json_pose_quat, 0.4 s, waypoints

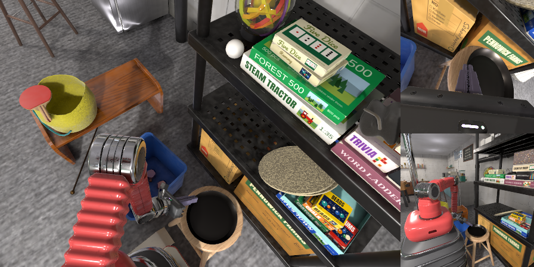R 477 207 487, 75 -20 -64, 11 -90 41, 2. Camera 289 22 1567, 34 35 -87, 78 -62 6
{"arm": {"position": [0.477, 0.207, 0.487], "rotation": [0.170, 0.894, 0.138, 0.391], "gripper": 0.002}}

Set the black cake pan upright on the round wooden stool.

{"arm": {"position": [0.477, 0.207, 0.485], "rotation": [0.174, 0.894, 0.139, 0.389], "gripper": 0.000}}
